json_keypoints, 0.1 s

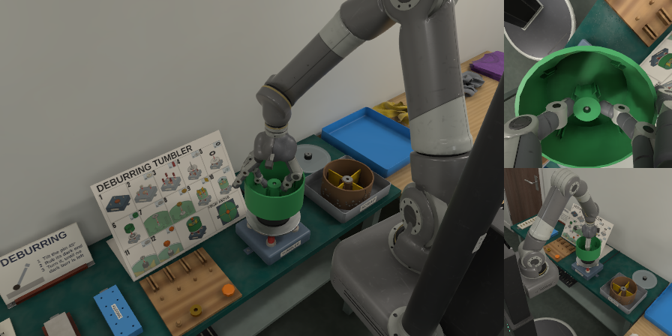R 493 88 1025, 0 1 -100, 71 70 0, 32, tips 0 -30 175, 30 102 173, 0 25 177, -30 99 175. Base. Camera -245 574 1812, 67 -38 -64, -49 -87 -1
{"arm": {"points": [493.1, 87.0, 1144.6, 474.0, 69.7, 1024.5, 511.3, 106.6, 1024.7], "thumb": [0.0, -30.5, 175.1], "index": [30.3, 102.2, 173.3], "middle": [0.0, 25.3, 177.0], "ring": [-30.3, 98.9, 174.5]}, "base": [0.0, 0.0, 0.000]}

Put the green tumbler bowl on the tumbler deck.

{"arm": {"points": [493.1, 87.1, 1135.5, 479.4, 75.1, 1015.4, 506.1, 101.4, 1015.6], "thumb": [0.0, -5.5, 165.8], "index": [30.3, 100.4, 174.3], "middle": [0.0, -11.5, 159.7], "ring": [-30.3, 95.0, 176.2]}}
